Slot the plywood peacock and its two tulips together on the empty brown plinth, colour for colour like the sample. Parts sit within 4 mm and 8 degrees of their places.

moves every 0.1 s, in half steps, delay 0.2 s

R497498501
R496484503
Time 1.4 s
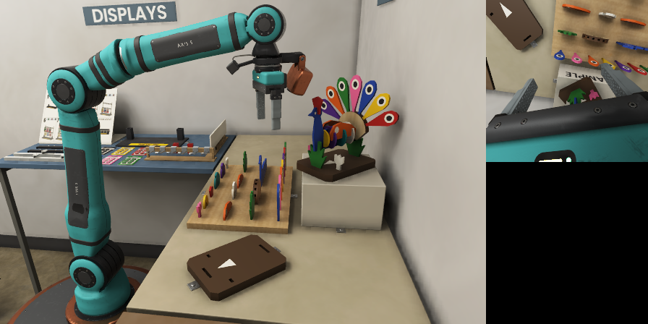C520 R516555464500600500476500597110

R496464505
R488458530500490500500
R476470566500478500460
R464494600500466500460
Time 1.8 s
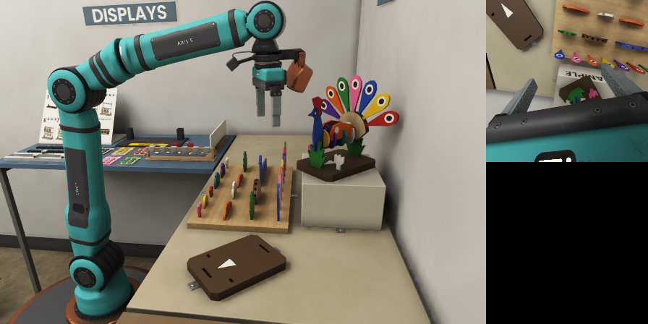C520 R516551465500600500474500597110

R455516618500460500460
R453530624500458500460
R453538624501458498464
R454540626501456498500
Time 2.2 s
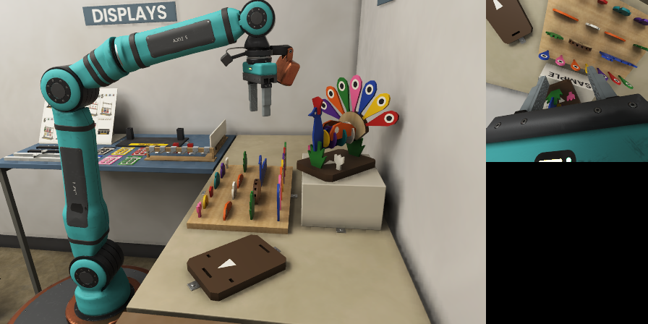C520 R510552483500600500455500589045

R454540626500456500500
R453540628502456501500
R454540626502456501500
R454540626503456499500
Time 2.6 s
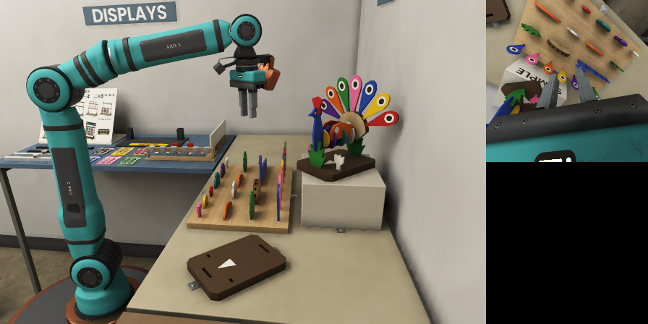C520 R502559504500600499434501575030

R454542626503456499500
R454544626502458501500
R455544625502458501500
R454552622502458501500
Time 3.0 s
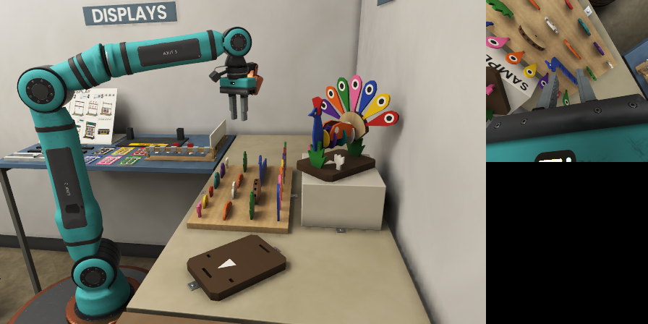C520 R495566524500600499417501556030

R455560618503460499500
R460574609500462500500
R464588600500466500500
R470602588502470501500
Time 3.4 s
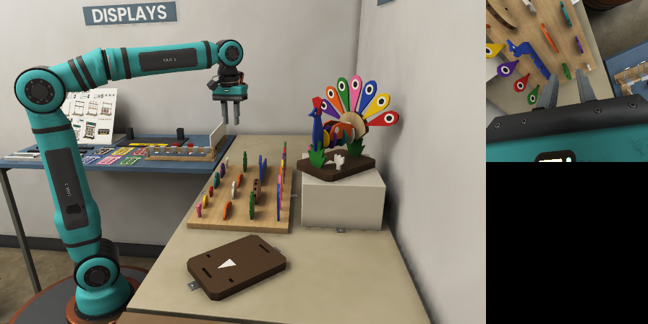C520 R488576544500600499407501536030

R475614572502474501500
R478624556502480501500
R483630541503486499500
R488626525503490499500
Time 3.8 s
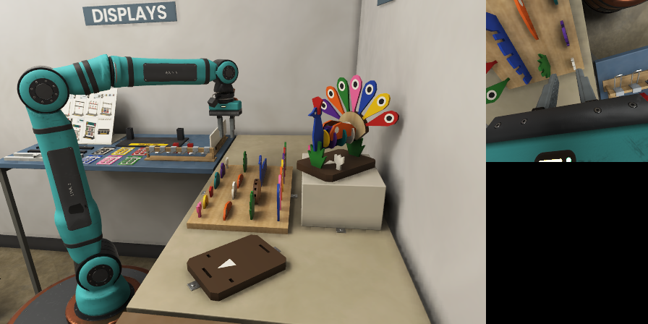C520 R483594557500600499402500521030

R494614513
R496590505
R497560501
R498532499
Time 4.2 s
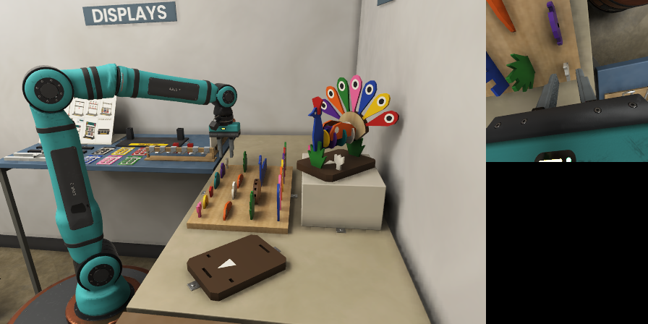C520 R482614560500600500401500516030

R498514499
hold
hold
hold
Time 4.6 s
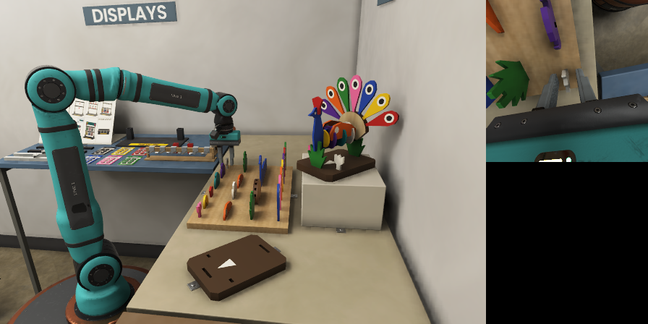C520 R482618561500600500401500516030

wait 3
R499496497
hold
hold
R498496499
hold
hold
R498498499500500500470
hold
hold
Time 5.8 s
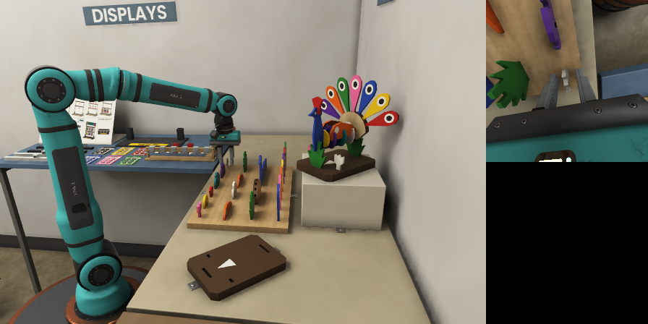C520 R482618561500600500401500516030

hold
hold
R496484498
R496462498
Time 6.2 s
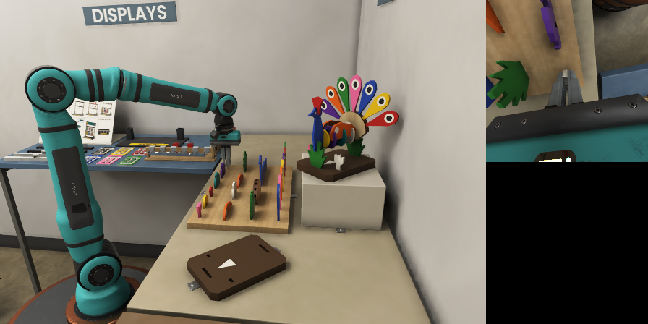C520 R482618560500600500401500516006

R498430490
R498402477500498500500
R501402447499494502500
R504422411499488502500
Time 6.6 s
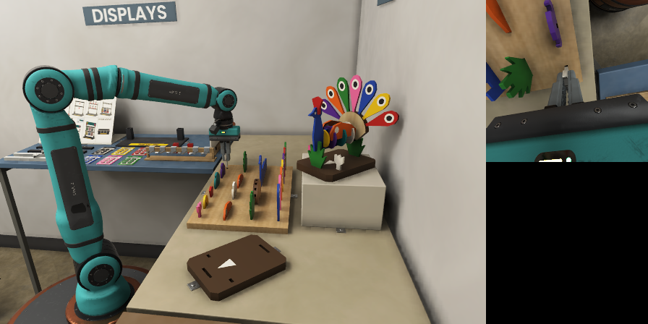C520 R482609559500600500401500516006

R506454384496484503500
R508476367496482503500
R506486361496482503500
R505492359496482503500
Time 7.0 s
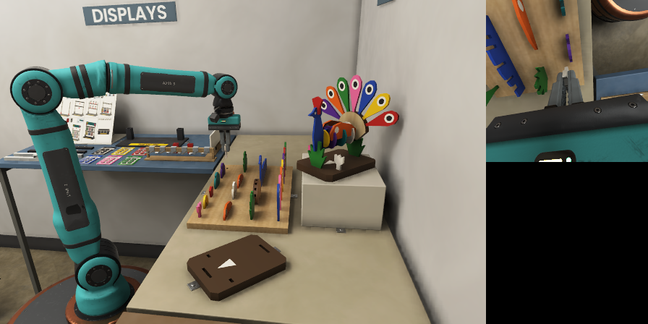C520 R483599543499600500400499508006

R506492357496482503500
R506494357495482502500
R507494358495482502500
R507494358495482502500
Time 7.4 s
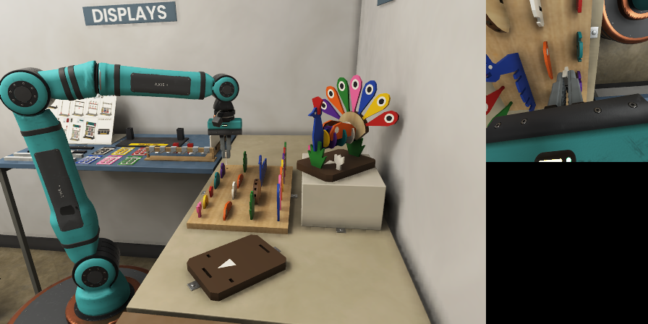C520 R484598520498600499400497498006

R506494357496482503500
R506494357496482505500
R506494357496482505500
R507494358494482504500
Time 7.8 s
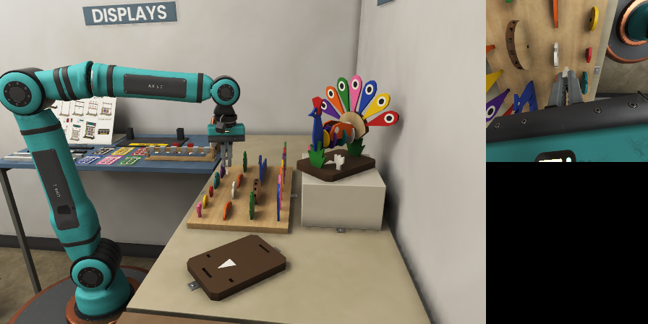C520 R486597496496600497401496487006

R507494358495482502500
R507494358495480502500
R506494357496480503500
R506494357496482503500
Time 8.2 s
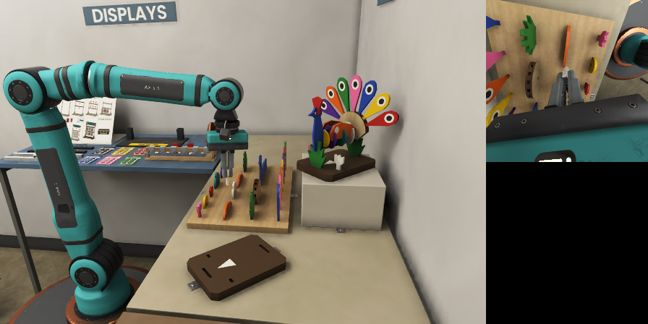C520 R488596470495600495403494476006

R507494358496482503500
R507494358495482502500
R507494358494482504500
R506494357494482504500
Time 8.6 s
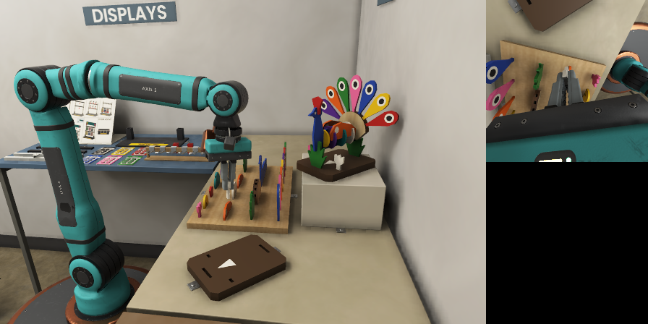C520 R489595450494600493406492467006

R507494358496482505500
R507494358496482503500
R506500359496482503500
R504508360496482503500
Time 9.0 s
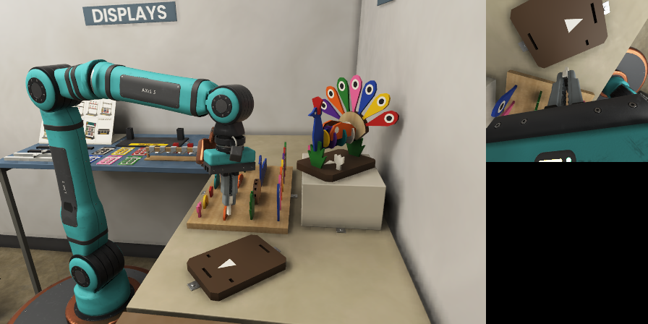C520 R491594426493599491410490457006

R501530370495482502500
R499560385495486502500
R497578412496490503500
R496584443497494501500
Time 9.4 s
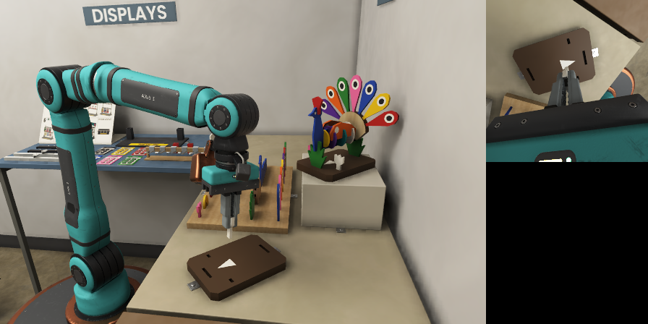C520 R491599404493599489415488449006

R495570469
R495550487
R495526496
R496512498
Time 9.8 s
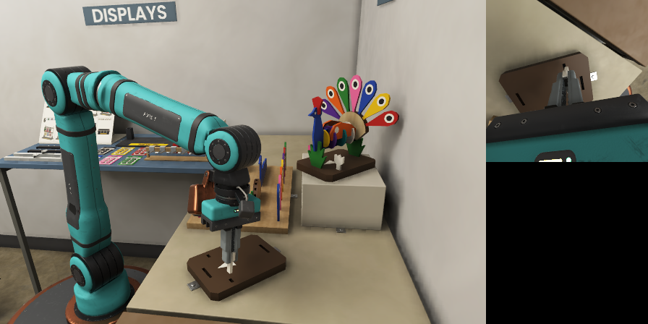C520 R491611397493599488416487447006

hold
hold
hold
hold
hold
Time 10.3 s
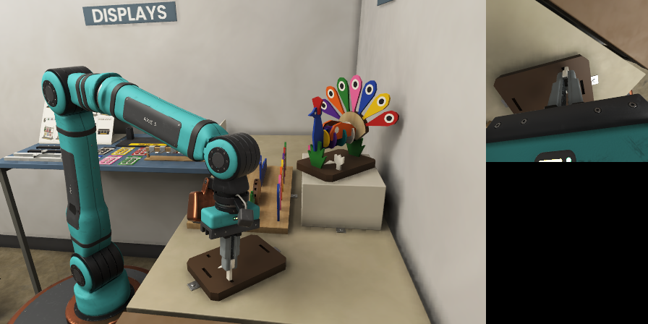C520 R491613396493599488416487447006

R498496504
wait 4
R498502504
R499508506
R501510507
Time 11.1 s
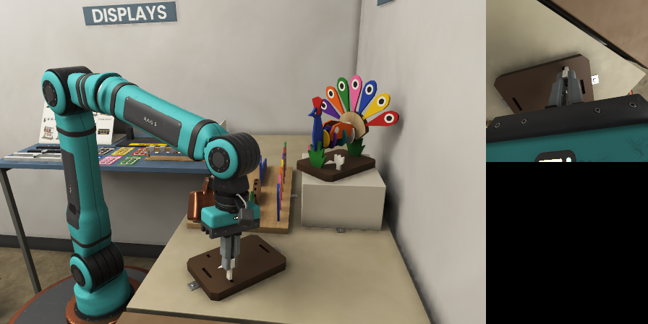C520 R491613397493599488416487447006

R502508505
R502504505
R502504505503500499500
R499504502515500492500
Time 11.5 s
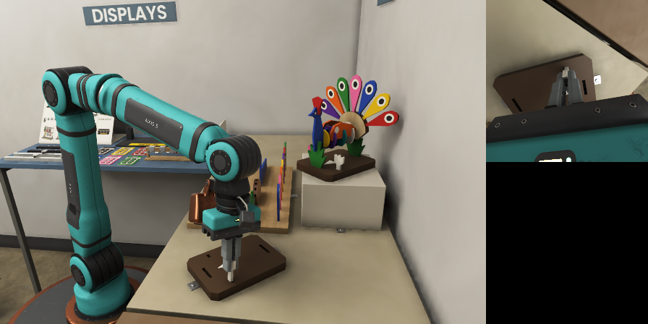C520 R492615398493599488416487447006

R495506497525500485500
R494508495523500484500
R495510497
R496508500
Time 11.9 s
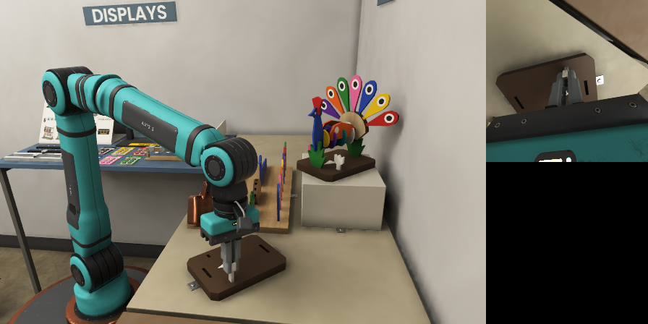C520 R491616397499600498416498446006

R497508501
R497506501
hold
hold
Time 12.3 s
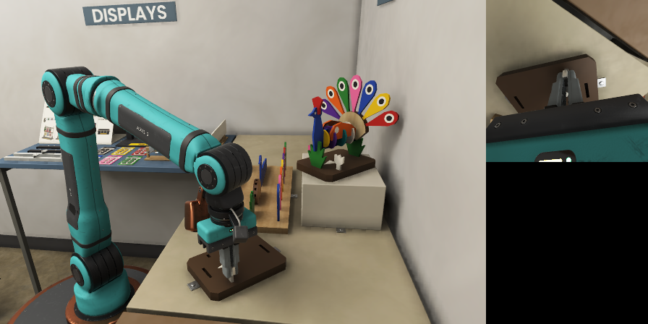C520 R491618397500600500416500446006

R497498501500500500516
hold
hold
hold
R499494502
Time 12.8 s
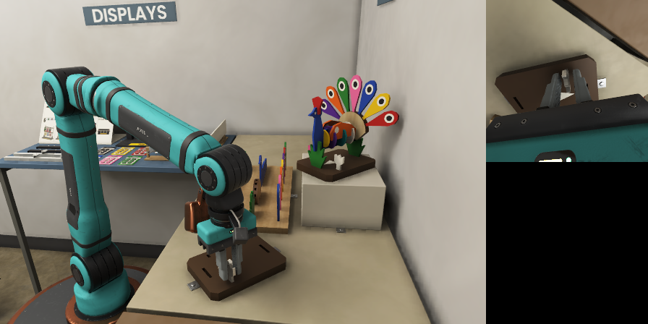C520 R491618397500600500416500446022

R499476502
R497452505
R491422518500506500500
R484408539500512500500
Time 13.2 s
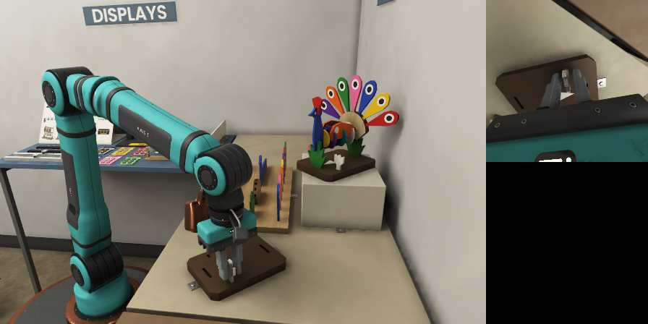C520 R491615397500600500416500446022

R472426573500522500500
R462456604500530500509
R455482625500536500500
R451492632500540500500
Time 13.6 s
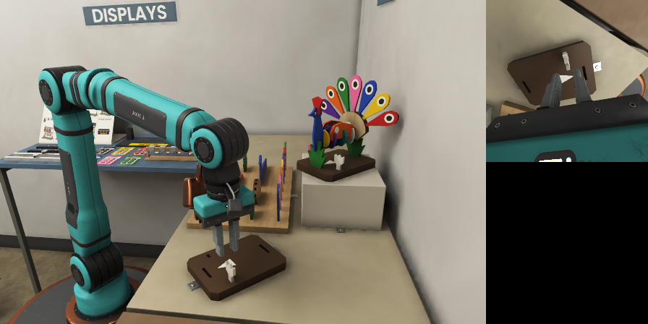C520 R489604405500600500412500453022

R450494634501540498500
R450496634501540498500
R450496635503540499500
R451496636502540501500
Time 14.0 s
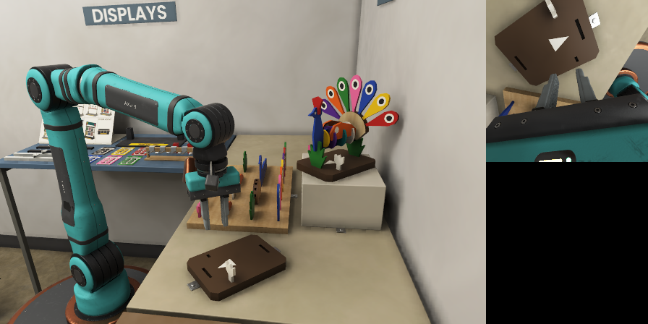C520 R481602426500600499403500474031

R451496636502540501500
R452500634502540501500
R454518626501538498500
R458542613503534499500
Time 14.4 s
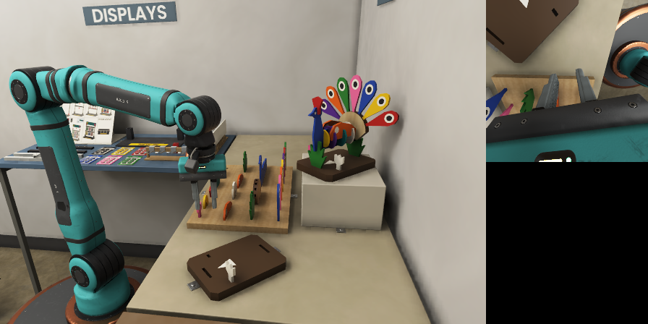C520 R472602451500600499400500500031

R469568580503524499500
R482582547
R492572521
R497550507
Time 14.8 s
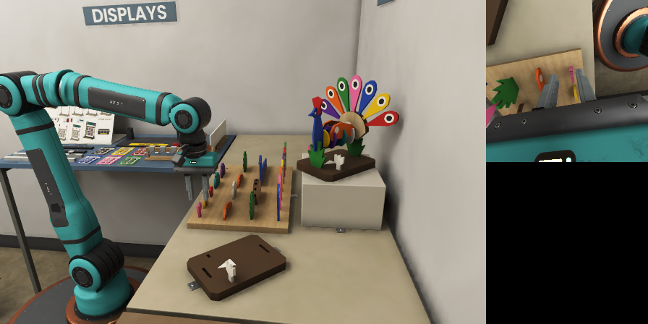C520 R467609465500600499401500515031

R497524501
R497510501
hold
hold
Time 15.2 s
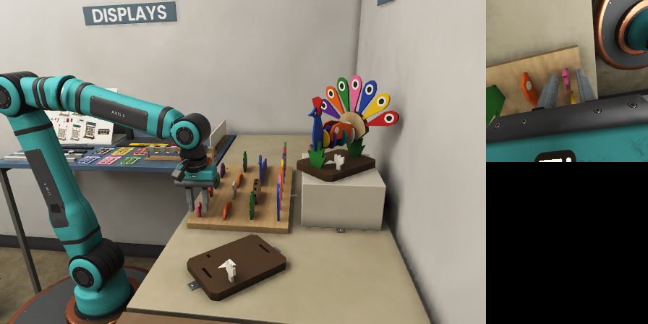C520 R466618467500600500401500516031

hold
hold
hold
R498498499
R499498497
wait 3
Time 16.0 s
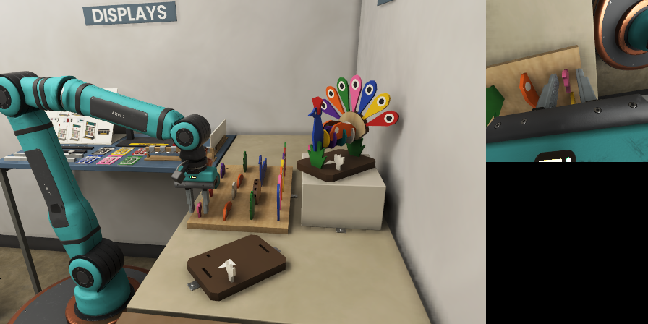C520 R467618467500600500401500516031

R497498501500502500469
hold
hold
hold
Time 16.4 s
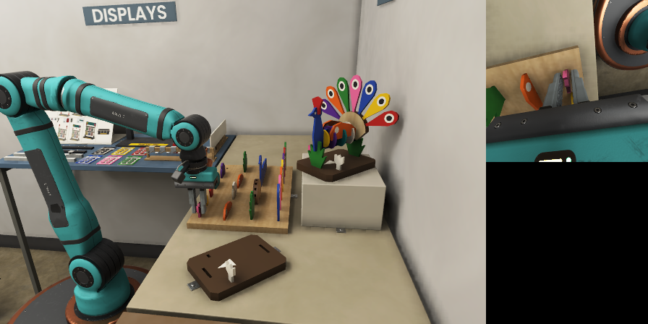C520 R467618467500600500401500516005

R498494499
R498478499
R499454497500498500500
R501424489500494500500
R503406475499488502500
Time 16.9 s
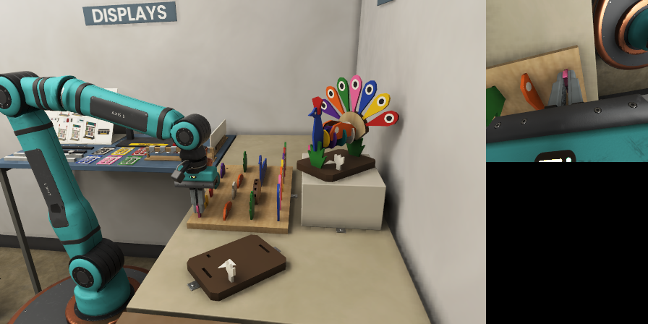C520 R467616467500600500401500517006

R511418448500478504500
R517446422501466507500
R523476405502460510500
R524496397502456510500
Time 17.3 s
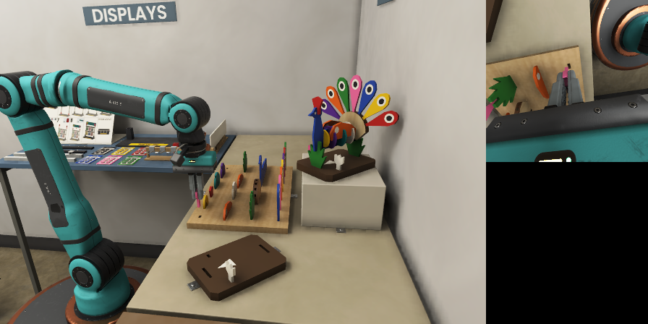C520 R468603462499600501400499508006

R523506396500456509500
R523508394500454509500
R523510394500454509500
R523510394500454509500
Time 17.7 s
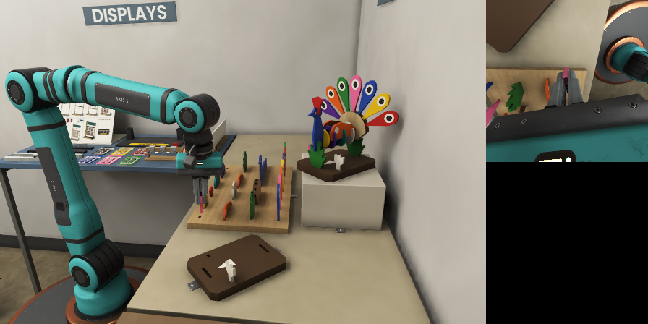C520 R472602445494600501402494483006

R523514396500456509500
R520522401500458509500
R512534422501466507500
R504546449500478504500
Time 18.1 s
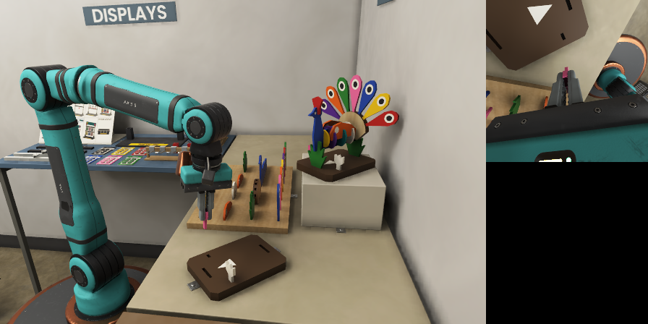C520 R477604427489599500410490458006

R497542474499488502500
R496532489
R496518498
R497508501
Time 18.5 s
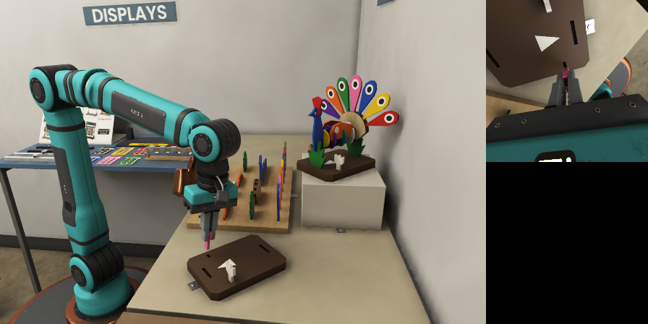C520 R478611419486599499416488447006

hold
hold
hold
hold
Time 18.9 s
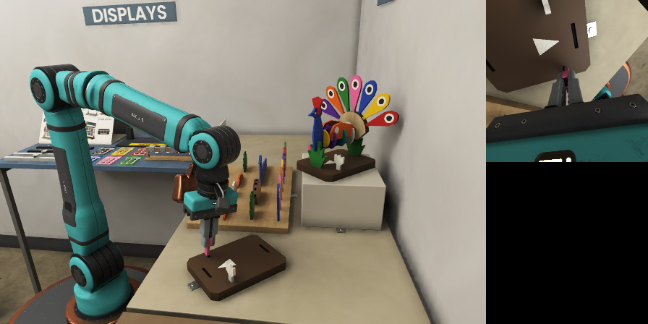C520 R478613418486599499416487447006

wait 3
R498500504
R498504504
R500506504
R500506504
R502504505
R503504504501500498500
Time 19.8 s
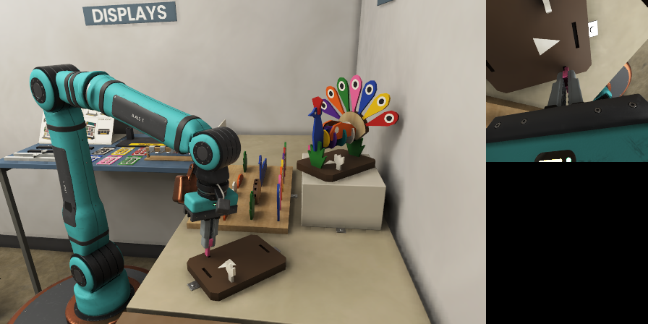C520 R478614419486599499416487447006

R499504502501500485500
R494506499502500472500
R491506500502500472500
R494508499501500483500
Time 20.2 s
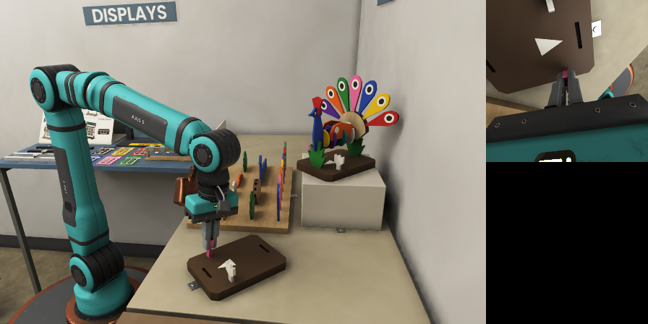C520 R478615419492600499416493447006

R496510500
R497510501
hold
hold
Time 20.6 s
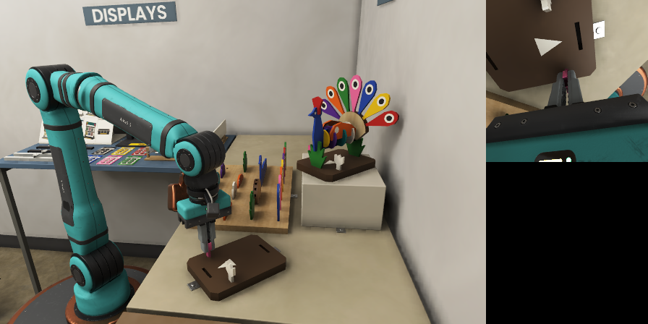C520 R478617419500600500416500446006

hold
R497498501500500500516
hold
hold
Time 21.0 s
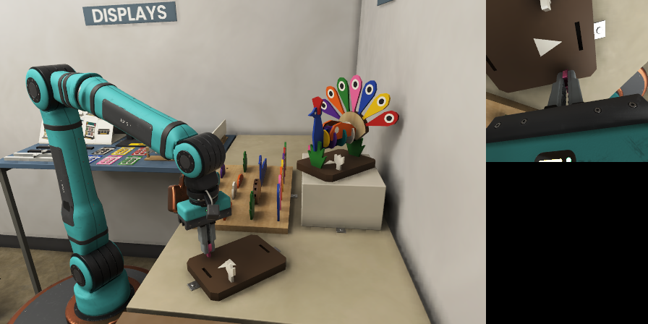C520 R477618419500600500416500446016

hold
R497494501
R497476501
R500450504
R506420516500506500500
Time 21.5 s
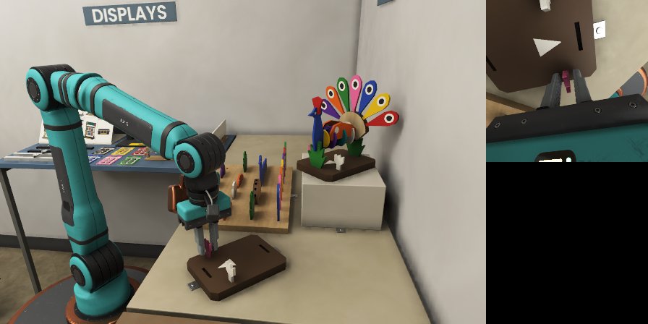C520 R477617419500600500416500446022

R516402532500514500500
R532412559501526498500
R546434581501536498509
R555454599500544500500
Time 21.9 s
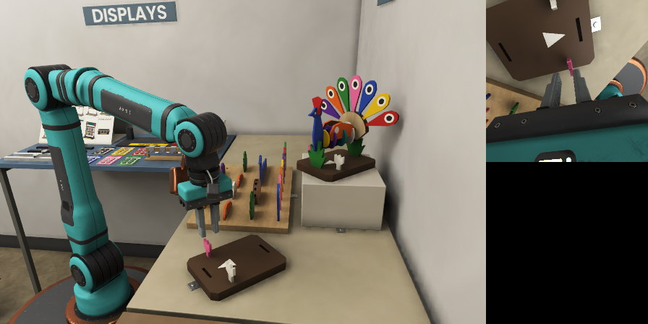C520 R480603423500600500412500452022

R559462605500548500500
R560466608500548500500
R562468609501548498500
R562474609501548498500
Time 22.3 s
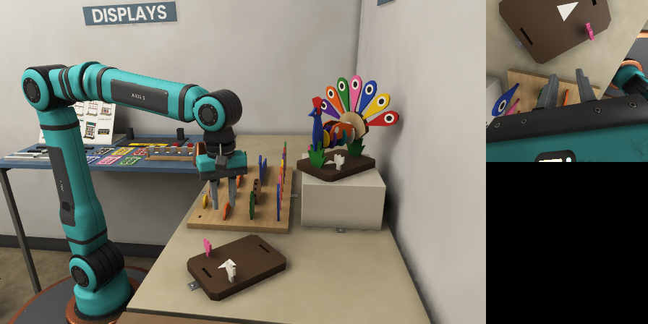C520 R490596440499600500403499477031

R560488608501548498500
R555520599501546498500
R548556587501540498500
R532584559501526498500
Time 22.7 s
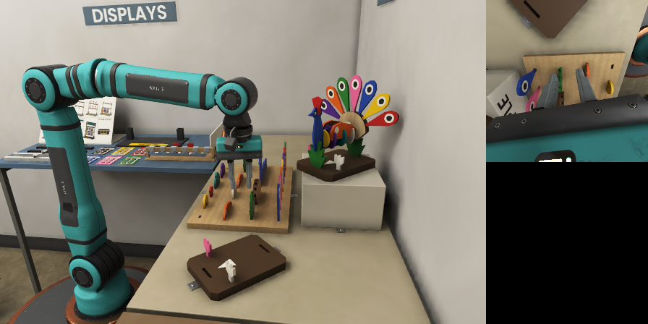C520 R501595459500600499400500507031

R517592534501514498500
R505576513
R500552504
R499528502
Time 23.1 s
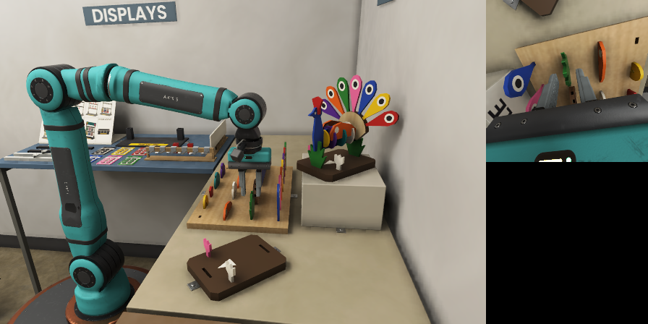C520 R504608465500600499401500516031

hold
hold
R497498501
hold
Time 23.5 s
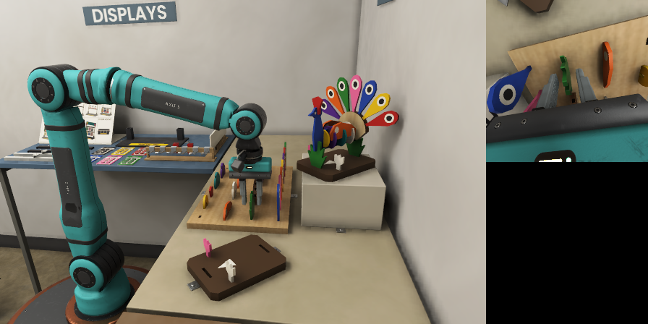C520 R504612465501600500401501516031

hold
R497498501500500500469
hold
hold
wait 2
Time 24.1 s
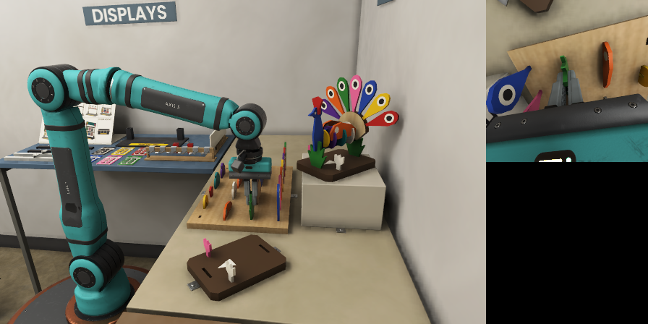C520 R504612465500600500401501516006

hold
R497486501
R497466501
R495438496
R493410488500496500500
R484402464499488502500
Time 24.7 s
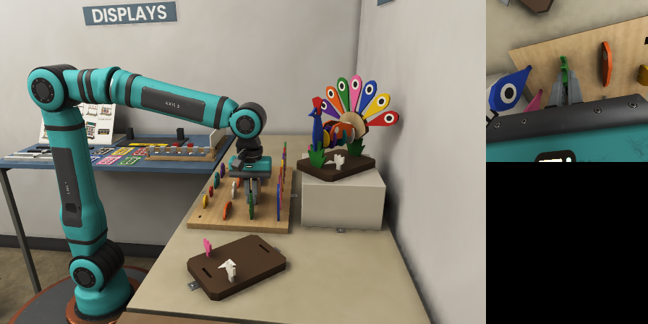C520 R504609465500600500401500516006

R469414435497476505500
R458438407497466507500
R449462388497460507500
R446476380494456508500
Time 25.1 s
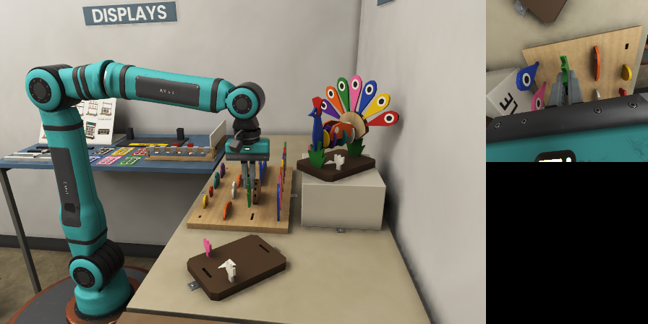C520 R501595458499600499400499507006

R443482376494456508500
R443484376494454508500
R443486376494454508500
R445492377494456508500
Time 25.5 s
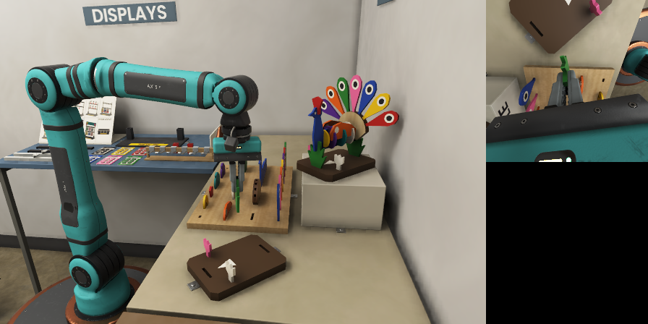C520 R493590438496600497402495483006

R445502377494456508500
R447526387494460508500
R454556401495466506500
R462576427496476505500
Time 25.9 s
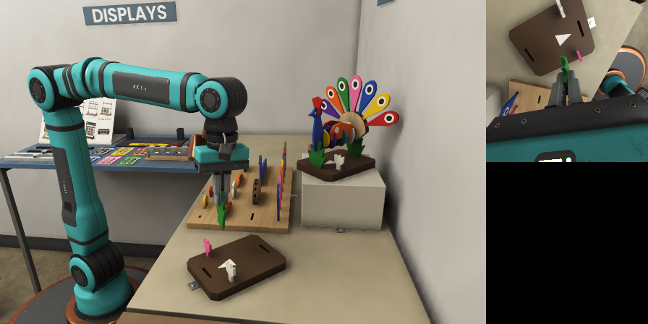C520 R484590417493600493410491459006

R474580452
R482566476
R490546489499498502500
R495526497
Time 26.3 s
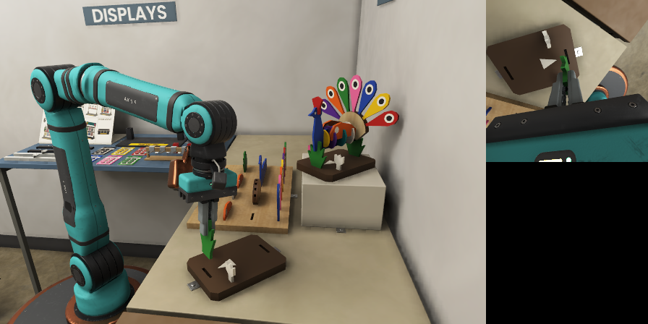C520 R479603405491599490416488447006

hold
R497504501
hold
hold
